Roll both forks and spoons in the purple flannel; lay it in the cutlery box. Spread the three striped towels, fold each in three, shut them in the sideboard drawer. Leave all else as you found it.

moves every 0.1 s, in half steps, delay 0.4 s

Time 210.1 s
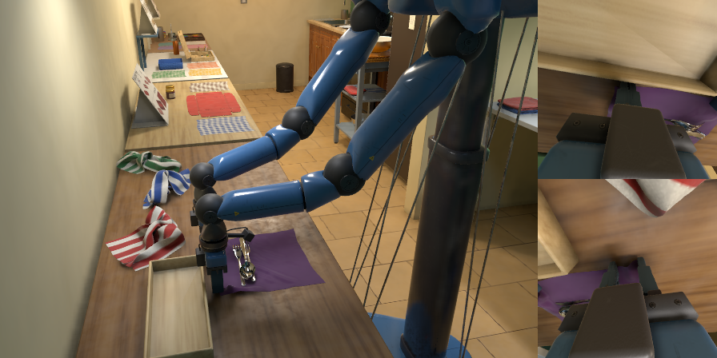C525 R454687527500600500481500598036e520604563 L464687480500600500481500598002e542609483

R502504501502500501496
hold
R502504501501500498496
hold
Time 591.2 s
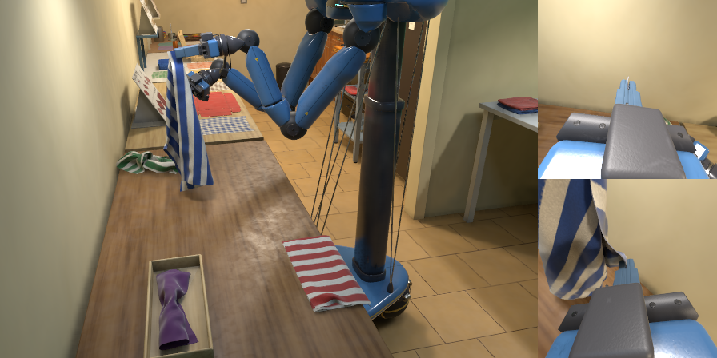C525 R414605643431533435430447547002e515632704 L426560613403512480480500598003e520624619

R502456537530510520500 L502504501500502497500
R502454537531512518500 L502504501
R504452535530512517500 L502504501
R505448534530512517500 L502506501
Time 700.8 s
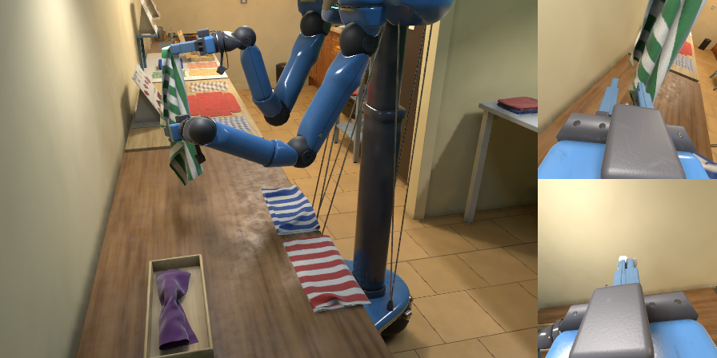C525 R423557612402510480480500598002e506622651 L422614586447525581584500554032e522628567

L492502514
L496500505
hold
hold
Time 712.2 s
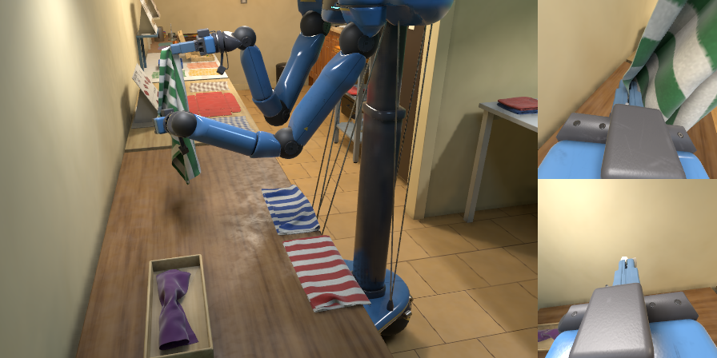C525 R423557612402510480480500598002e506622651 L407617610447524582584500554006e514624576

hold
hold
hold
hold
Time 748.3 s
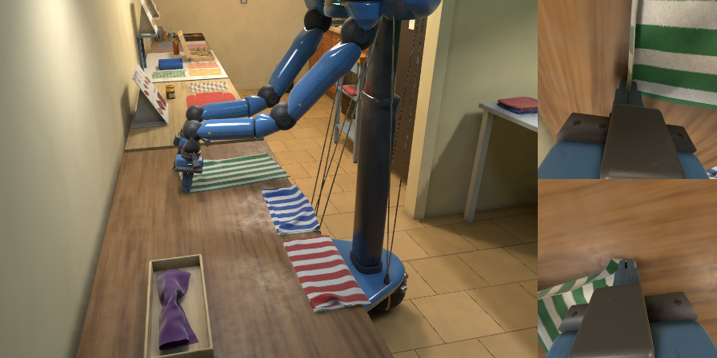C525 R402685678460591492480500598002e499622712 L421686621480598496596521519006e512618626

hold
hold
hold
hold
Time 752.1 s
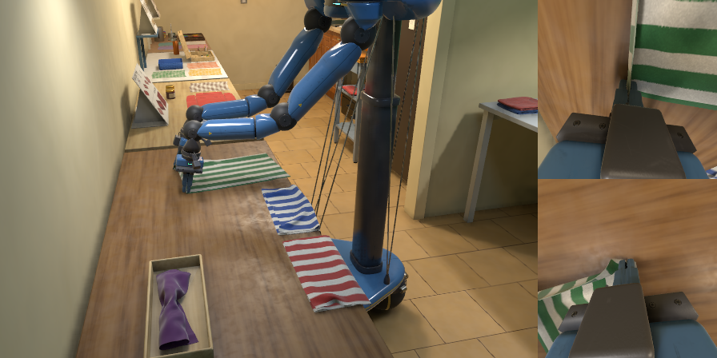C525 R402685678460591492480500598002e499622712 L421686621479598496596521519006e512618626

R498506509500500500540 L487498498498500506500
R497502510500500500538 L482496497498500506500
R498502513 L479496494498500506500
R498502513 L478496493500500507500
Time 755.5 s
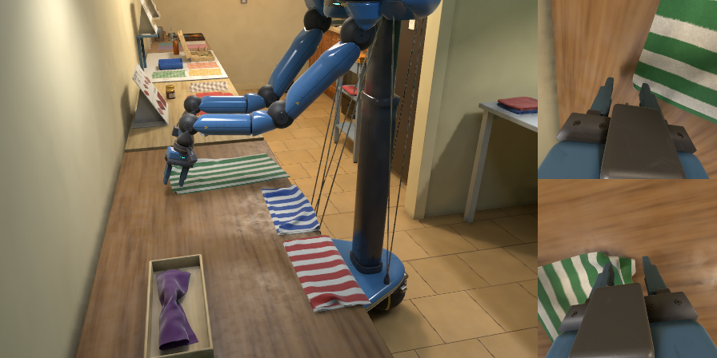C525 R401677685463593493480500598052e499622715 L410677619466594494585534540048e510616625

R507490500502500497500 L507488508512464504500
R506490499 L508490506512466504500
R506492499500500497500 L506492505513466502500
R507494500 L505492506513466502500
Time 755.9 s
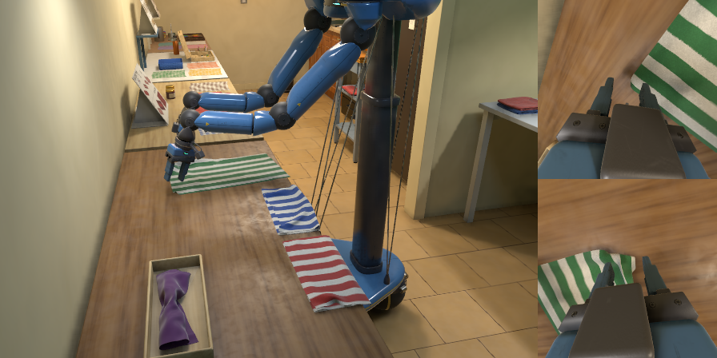C525 R402673685465593493480500598052e499622715 L411673620465594493570530565048e511617626

R506494502501500496500 L507492508513466502500
R509494502 L508494506512466501500
R508494499500500497500 L508494506512466501500
R510496500501500496500 L507496508513464502500
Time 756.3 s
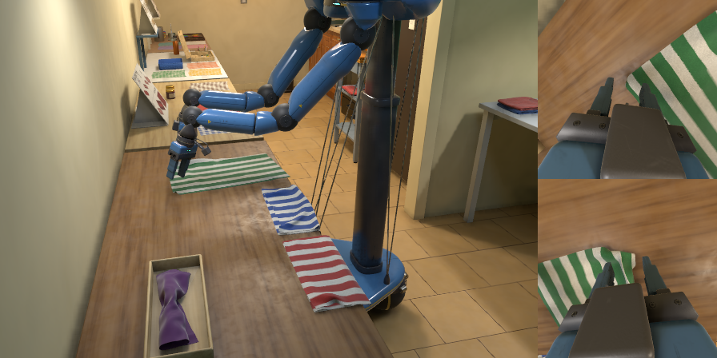C525 R404671684467594493480500598052e499622715 L413671622465593493545523586048e513619627

R510494500 L508496509513464502500
R510494500501500498500 L508494509513466502500
R510498500501500496500 L508496509513466502500
R510498500 L508498509512470501500
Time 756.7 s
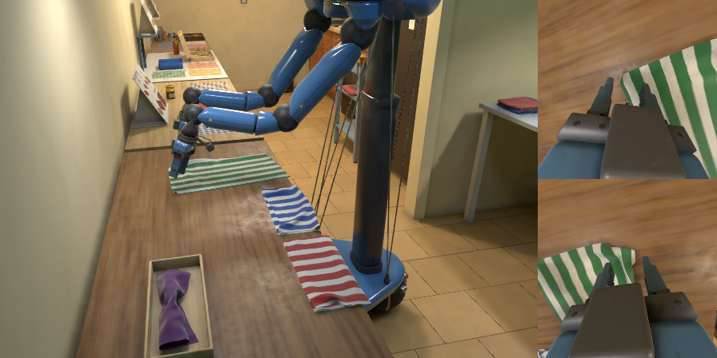C525 R406670685470595494480500598052e499622715 L414670623466594493520515597048e515620627

R508498499 L507498508510474500500
R507500500501500498500 L505500504507482500500
R504500501 L503500502504490501500
R503500500 L502500501502494501500
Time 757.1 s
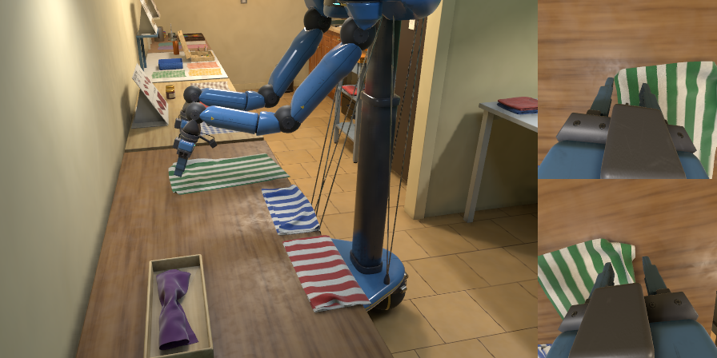C525 R408669685472596494480500598052e499622715 L416669625466594493496506600048e516621628

L500498500500498500500
L500498500
hold
R500500500500500500460
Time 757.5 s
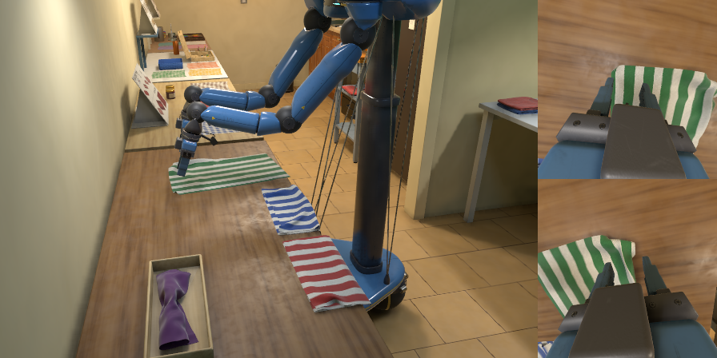C525 R409669685473596495480500598052e500623715 L417669626466594494481500598048e516622628

R496502502500502500460
R492506504499506502460
R485512506499510504500
R480518507499512504500
R477524508498514506464
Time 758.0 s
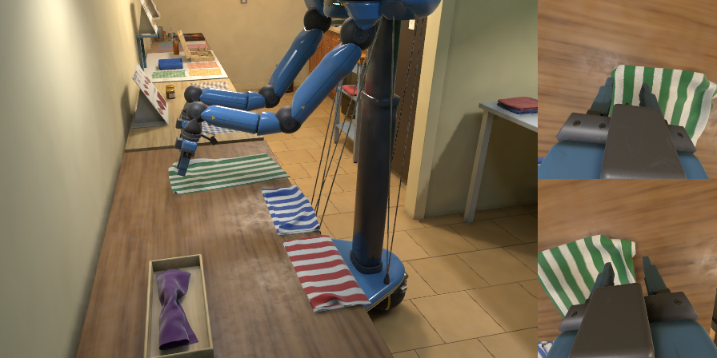C525 R409669685473596495480500598052e500623714 L417669626467594493481500598048e516621628

R477528508500516507500
R478534506501514506500
R480534500499510504500
R486532499
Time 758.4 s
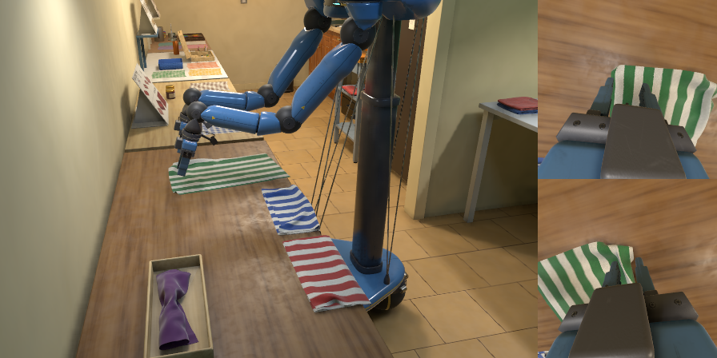C525 R406672686471596496487500599022e498622714 L417669626466594493481500598048e516622628

R490530500
R496524499
R498518499
R500512500
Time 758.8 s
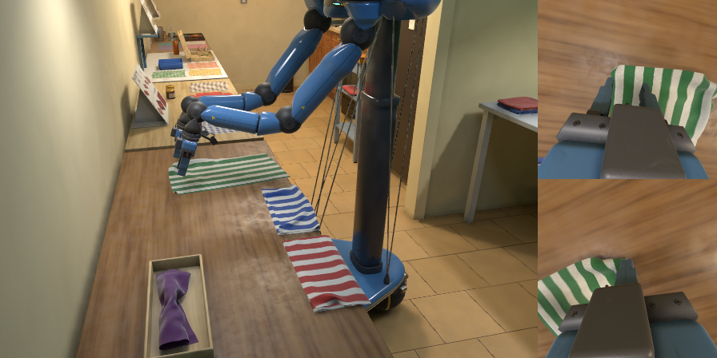C525 R401680687467594499497500600000e496620714 L417669626466594493481500598048e516622628

R500508500
hold
R503506500
hold
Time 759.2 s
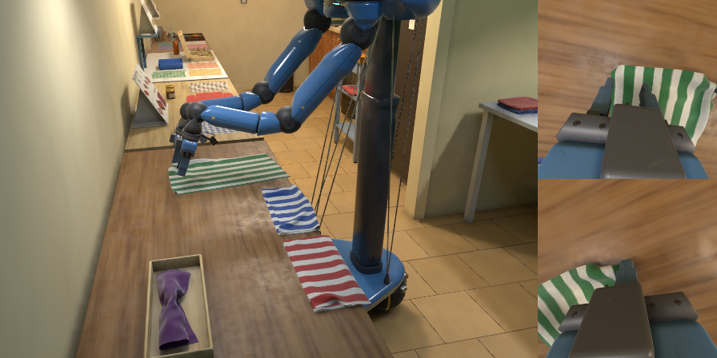C525 R399685687466594499498500600000e494618713 L417669626467594493481500598048e516622628

hold
R499506504
R495506506
R490506513
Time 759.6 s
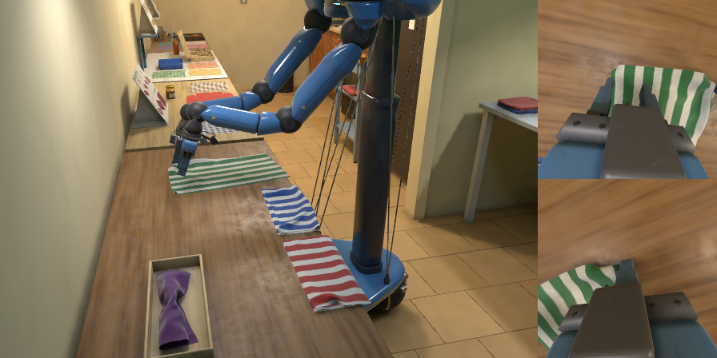C525 R399686686466594499498500600000e494618713 L417669626466594493481500598048e516621628

R487506518
R486506519
R486506519
R487506520
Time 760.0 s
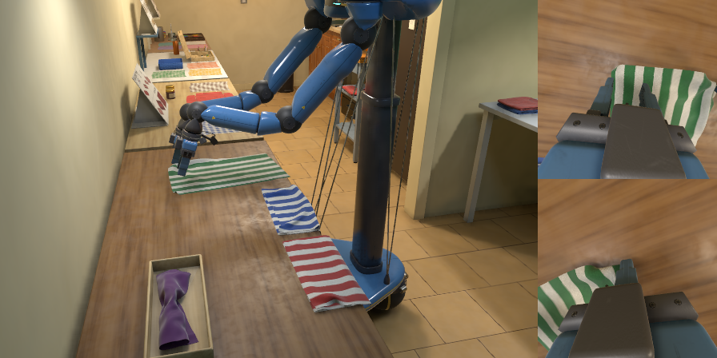C525 R398686687466594499498500600000e493617713 L417669626466594493481500598048e516621628

R487506520
R489506514
R493506510
hold
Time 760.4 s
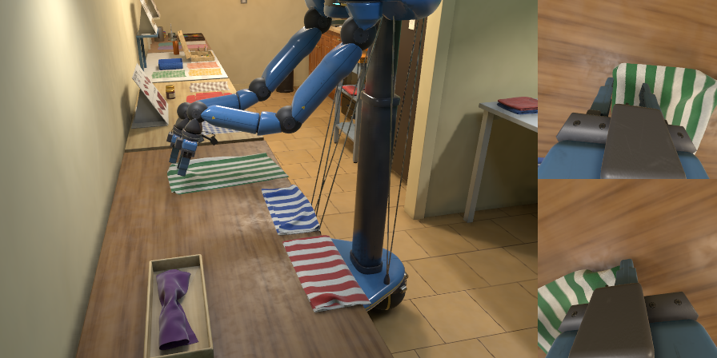C525 R395686692466594499498501600000e490615715 L417669626466594493481500598048e516621628

hold
hold
R500496503
R500484503
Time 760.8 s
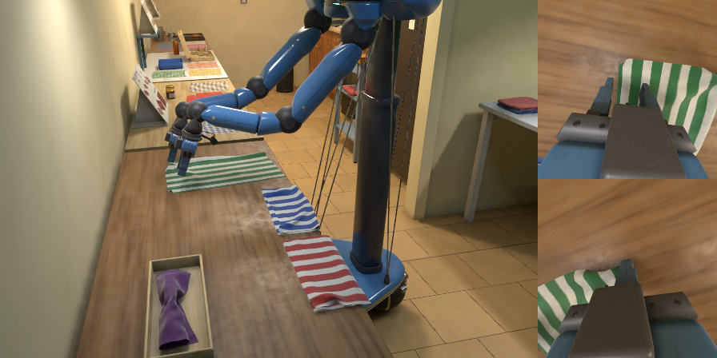C525 R393686694466594499498501600000e488613715 L417669626466594493481500598048e516622628

R500470500500496503500
R502464497500492503500
R502476497
R501492498500496500500
R500498500500498500500
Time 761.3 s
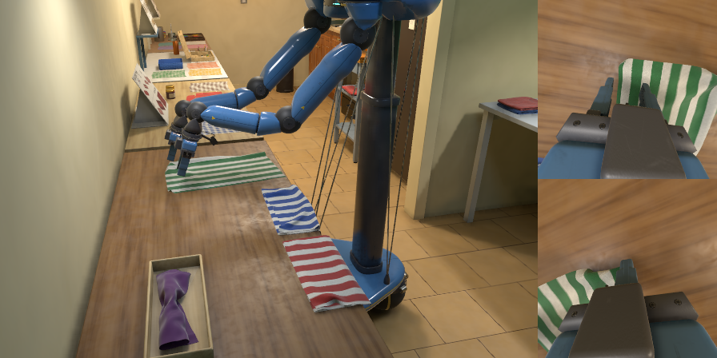C525 R393684694466594499497500600000e488614716 L417669626467594493481500598048e516622628

hold
R501498498500498500540
R504484488500488503540
R507472478500478507540
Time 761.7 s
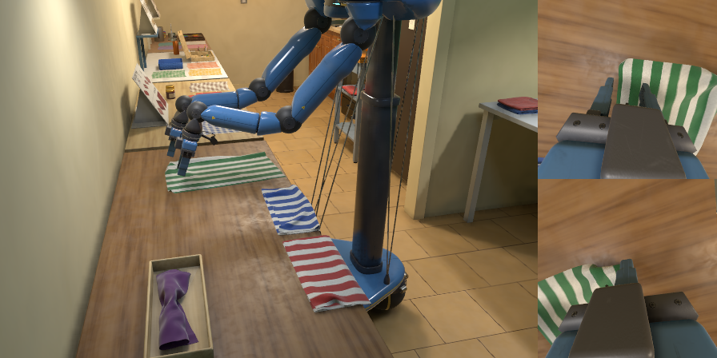C525 R393679693465594497493500600000e490616716 L417669626466594493481500598048e516621628

R506472475498478506540
R507480478499484504530
hold
R501498496500498500500
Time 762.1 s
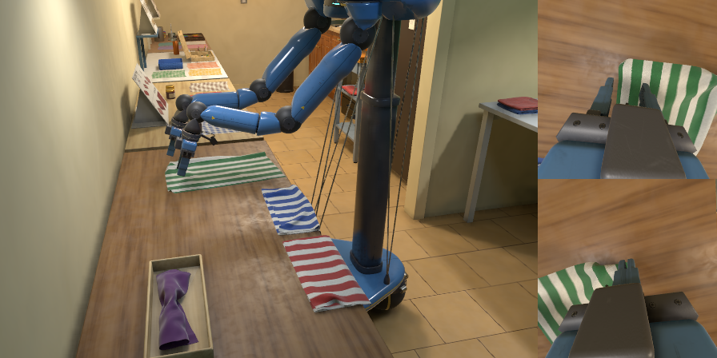C525 R394676691463593494484500599018e492618716 L417669626467594493481500598048e516621628

hold
hold
R501502498 L494504501
R501504496 L488512503500498503500
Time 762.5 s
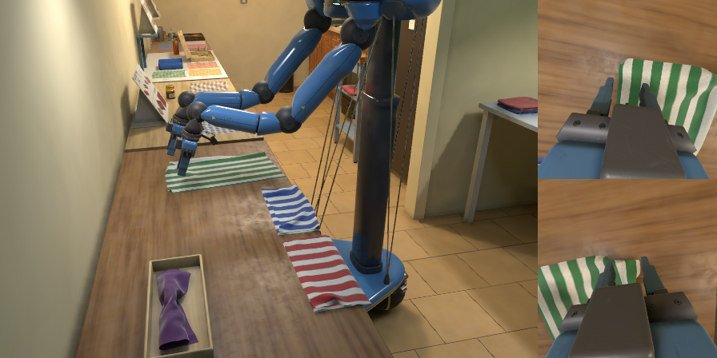C525 R395674688462592491477500597048e494619716 L417669626466594493481500598048e516621628

R498510489 L476522505499496504500
R499514484 L465532506498496503500
R500516483 L460536507499496504500
R499518484500500503500 L462536507500494507500
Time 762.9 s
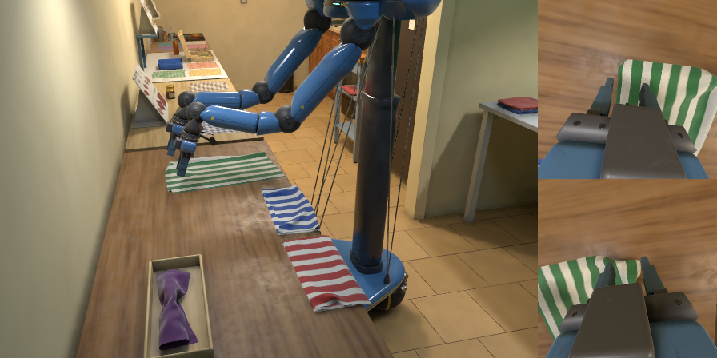C525 R395674688462592491477500597048e493618716 L416670626466594493480500598048e516621628

R498518489 L472532504498494506500
R499518492 L483526502498496506500
R500518497 L493520502
R498518499 L497520500
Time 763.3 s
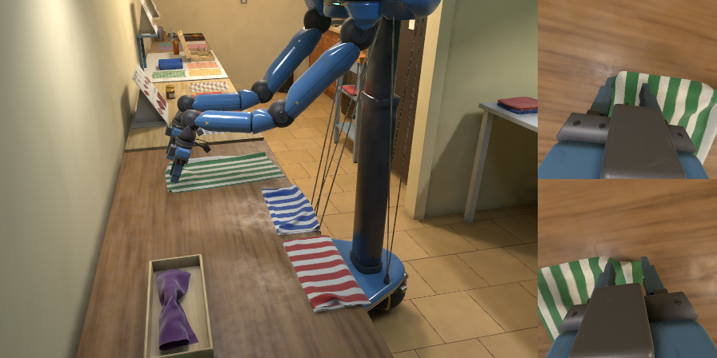C525 R394677684462592491477500597048e493617714 L408677628464593491477500597048e510616630

R498516499 L498518499
R500516500 L498514499
R500516500 L500510500
R500512500 L500506500
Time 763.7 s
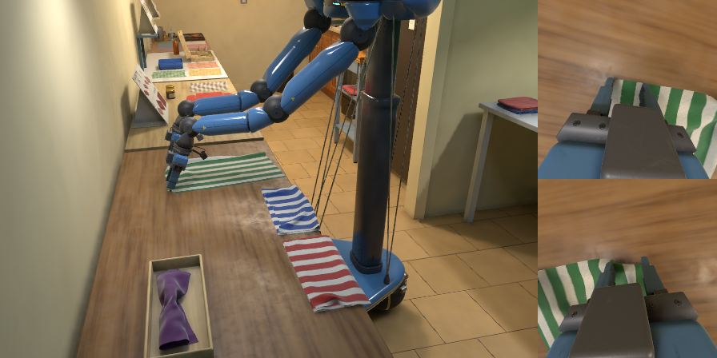C525 R394682683461592491477499597048e492616713 L405683628461591489474500597048e506612631

R500510500
L502506501
R500506500
hold
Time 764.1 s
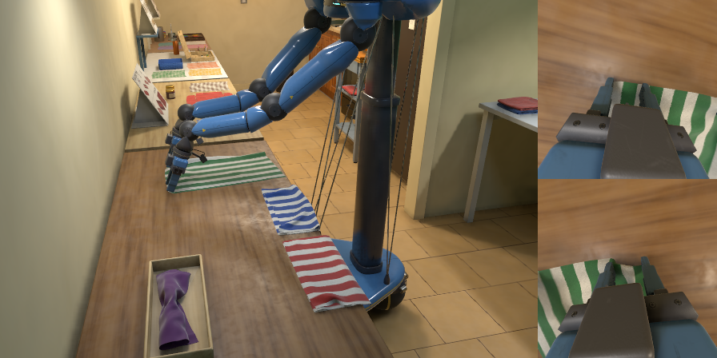C525 R394685683461592491477499597048e491615713 L404686628460591489474500597048e505611631

hold
R500506500500500500496 L502506501501498498496
hold
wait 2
R500506500498500499496 L500506500498500499496
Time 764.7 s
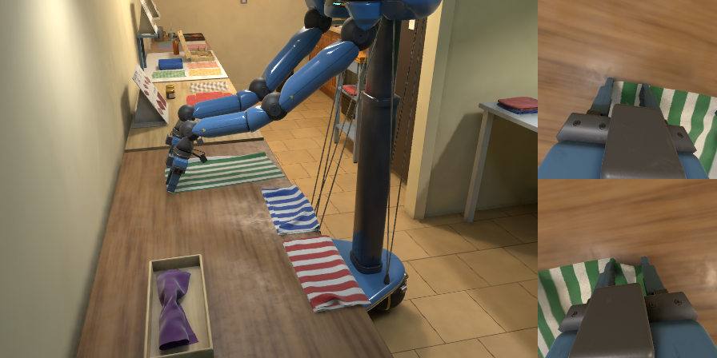C525 R394686682460591491477499597048e491615713 L405686628460591489474500596048e504610631

hold
R500506500500500500496 L500506500500500500496
hold
R502506501500500497496 L501506498501500498496
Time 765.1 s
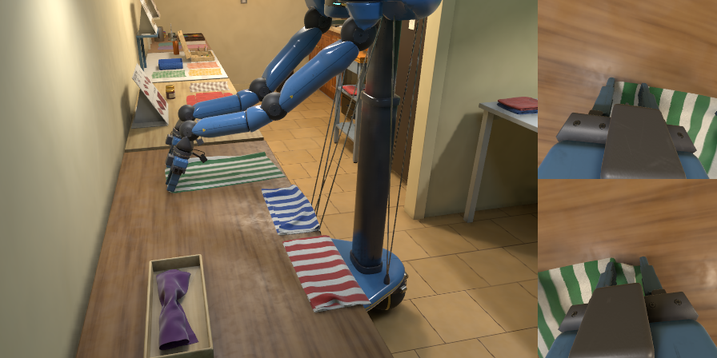C525 R394686682460591491477499597040e491615713 L404686628460591489474500596040e504610631

hold
R500506500500500500496 L501506498498500499496
hold
R502506501501500498496 L503506500500500500496
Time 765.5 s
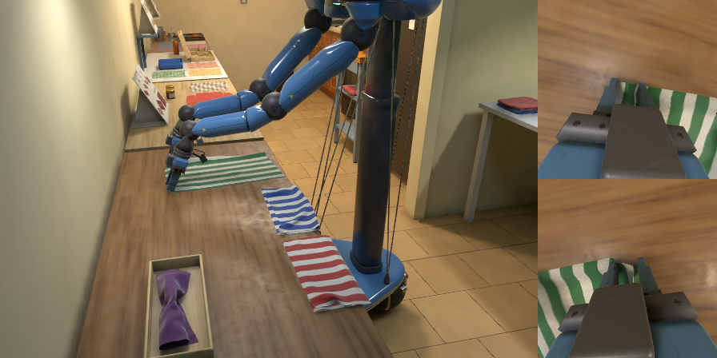C525 R394686682460591491477499597032e491615713 L404686628460591489474500596033e504610631

hold
R500506503501500498496 L502506497501500498496
hold
R500506503500500500496 L502506497498500499496
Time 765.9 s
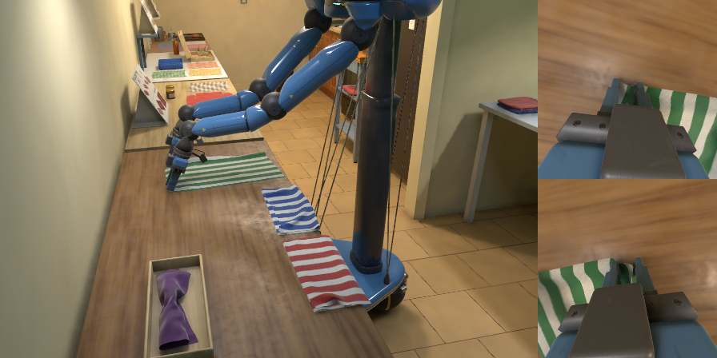C525 R393686682460591491477500597025e491615713 L404686629460591489474500597025e504610631

hold
R500506503501502498496 L502506497498500499496
hold
R502506501501500498496 L501506496500500497496
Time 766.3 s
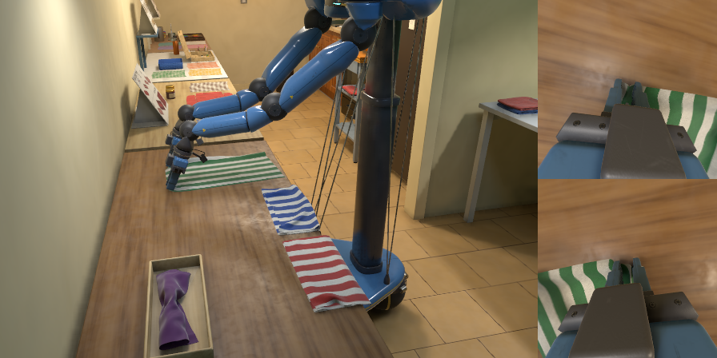C525 R393686682460591491477500597018e490615712 L404686629460591490474500597018e504610631

hold
R500508503500500500497 L501506496500498500497
hold
R500506503501500498497 L502506497498500499497
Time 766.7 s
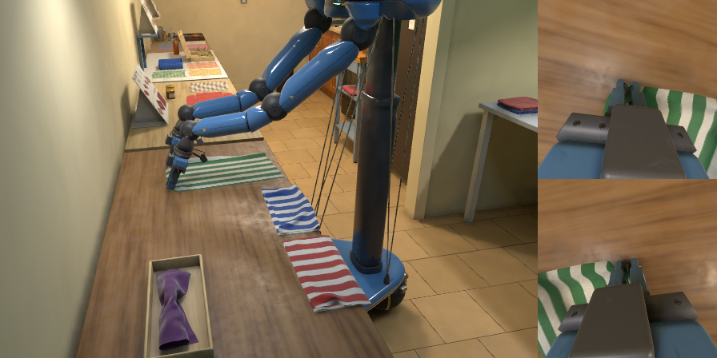C525 R393686682460591491477500597010e490615713 L404686629460591489474500597011e505611631

hold
hold
hold
hold
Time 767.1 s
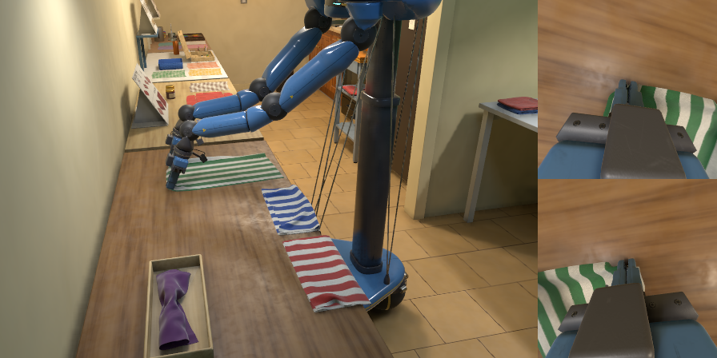C525 R394686682460591490477501597003e491615713 L404686629460591490474499597003e504610631

R500508503503500500505 L501508496
R502508501 L501508498
R501506498 L501508498
R501508498 L500508500
R501508498 L500508503
R502506497 L500508503
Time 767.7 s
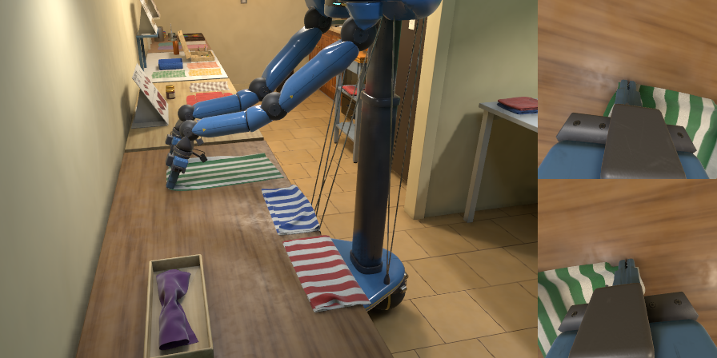C525 R394686682461591490477500597002e490615712 L404686629460591490474499597003e504610631

R502506494 L501508506
R502508494 L501508506
R502506494 L501508506
R502506494 L501508506
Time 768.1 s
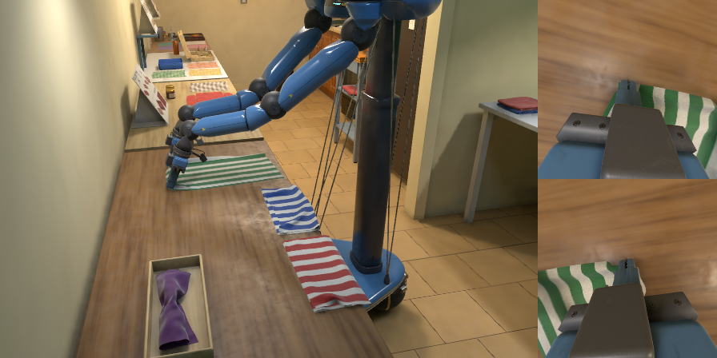C525 R394686681460591491477500597003e490615712 L404686630460591489474500597003e504609631

R502506494 L500508507
R502506494 L500508507
R502506494 L500506507
R503506492 L501506506
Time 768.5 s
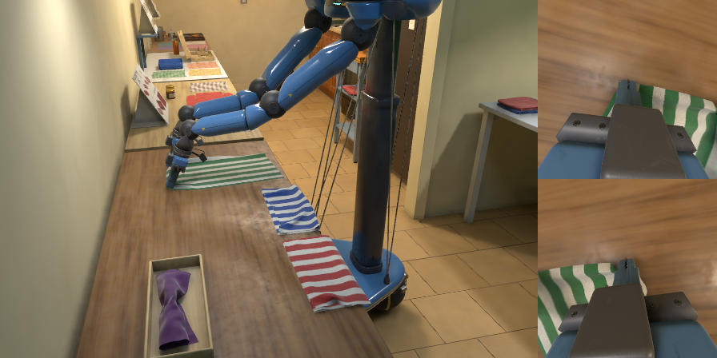C525 R394686680460591491477499597002e491614711 L404686631460591489474500597003e503609632

L501508506
R502506494
L500506503
L500508503
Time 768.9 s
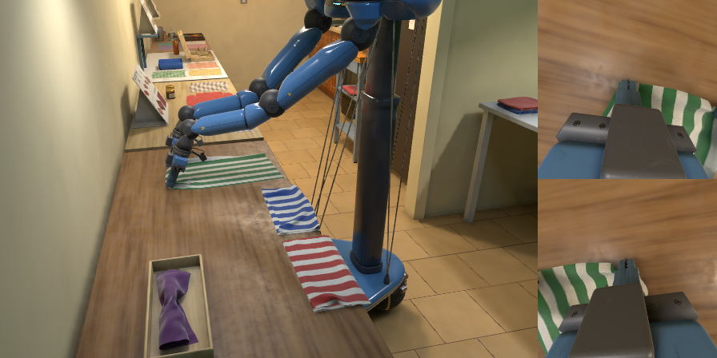C525 R394686679460591491477499597002e491614711 L403686632460591489474500597003e502608633

hold
hold
hold
R500500500498500499490 L502500501
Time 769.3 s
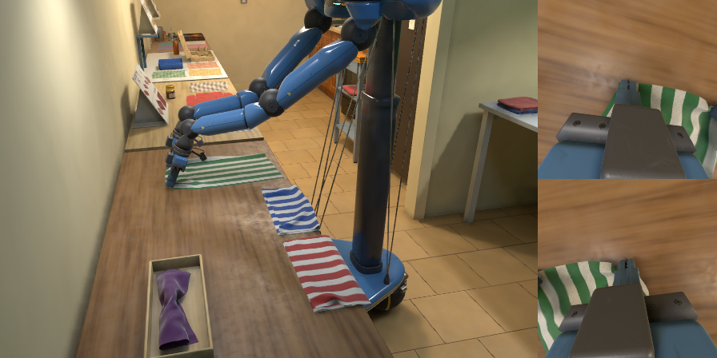C525 R395686678460591491477499597002e491614710 L403686633460591489474500597003e502607633

R500490503497498500500 L506490502
R502470507499496502500 L508470503500500503500
R506454509499494504500 L514454505499500504500
R514446511498496506500 L525446506499500504500
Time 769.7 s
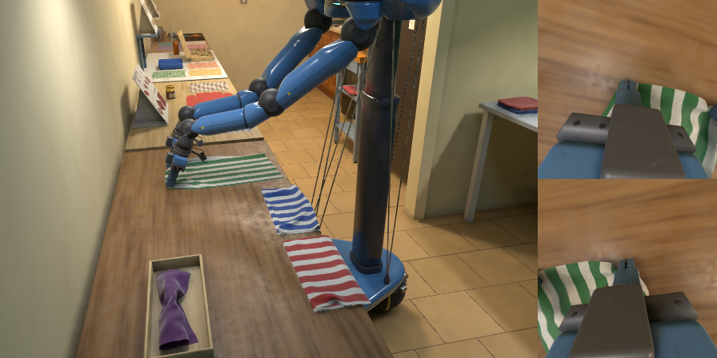C525 R395686678460591491477499597002e491614710 L403685633460591489474500597003e502607633

R522446514498500506500 L531446508498500506500
R525450516498500506500 L536450509497500508500
R530454517498500506500 L539454512497500508500
R534458515497500508500 L540458513498500509500
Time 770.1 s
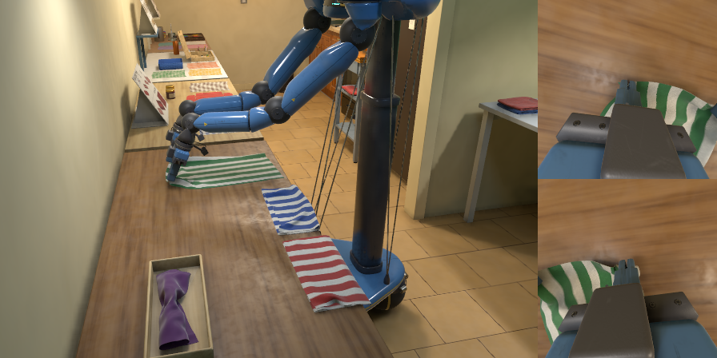C525 R396677680458590488474500596002e496620713 L406677634458590489474500597003e510616633

R536460515498500509500 L542460514498500509500
R538464516498500509500 L545466514497500508500
R538472513497500508500 L540472513497500508500
R530482510498500506500 L530480510
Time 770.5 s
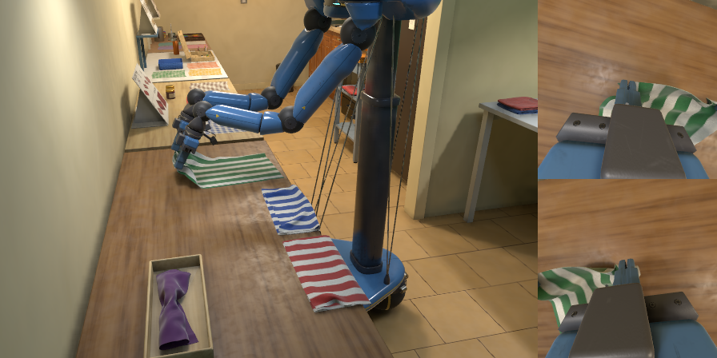C525 R402667683454588487474500597002e502625716 L414667636453588487474500597003e519623634

R518490506 L518490506500500503500
R506496502 L506496502
R500500500500500500500
hold
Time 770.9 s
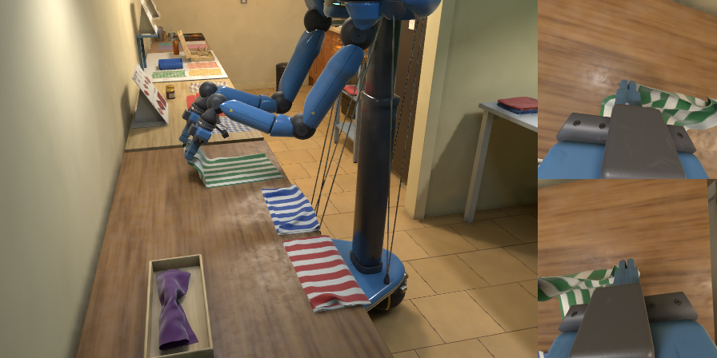C525 R411660686448584486474500596002e514632720 L424659639448584486474500597003e530630634

hold
hold
hold
hold
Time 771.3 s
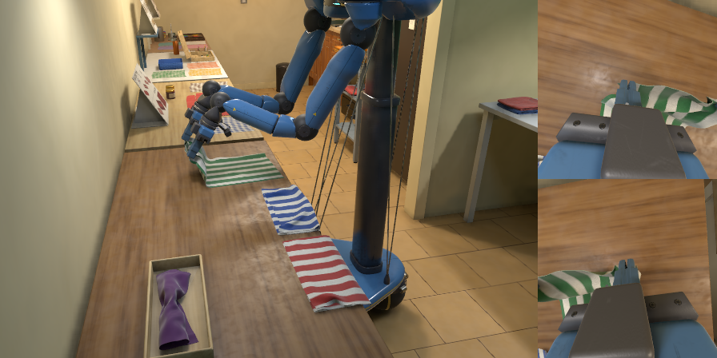C525 R411659686448584486474500596002e514632720 L424659639447584486474499597003e532631634

B496500500
B485499500
B470497500
B458496501
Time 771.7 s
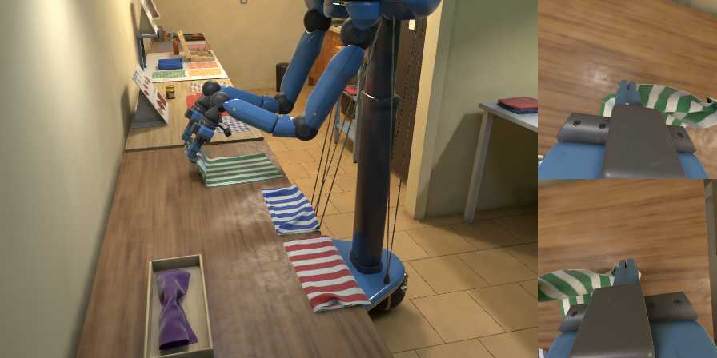C525 R412659686448584486474500596002e514632720 L425659639447584486474499597003e532631634

B453496501
B457496500
B468497500
B484498500
